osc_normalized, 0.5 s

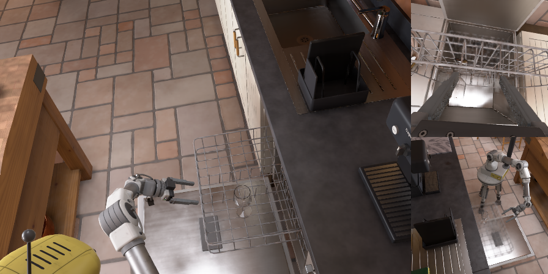R 466 391 103, 62 -52 -58, 64 77 0, 80. Camera -34 -260 1386, 45 47 -76, 61 -78 -12

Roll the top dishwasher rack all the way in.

[-0.050, 0.070, -0.094, -0.009, -0.009, 0.004, -0.99]
